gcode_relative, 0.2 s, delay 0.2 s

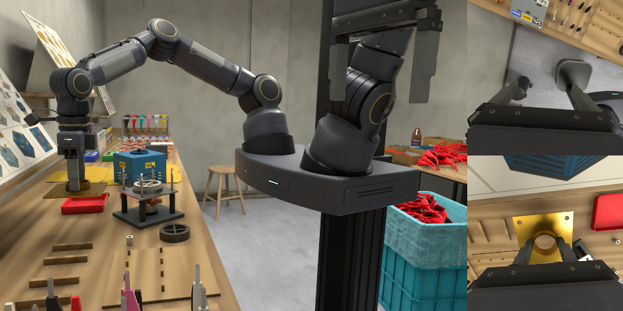R 604 -112 132, 0 0 -100, -27 -96 0, 51. L 299 439 343, 0 0 -100, 0 -100 0, 110. Base. Camera 654 744 337, -46 -87 -17, -88 47 2

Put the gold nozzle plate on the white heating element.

T1 G91 G1 X-34.9 Y-12.1 Z7.5 A0.0 B-0.1 C7.1 S39.0
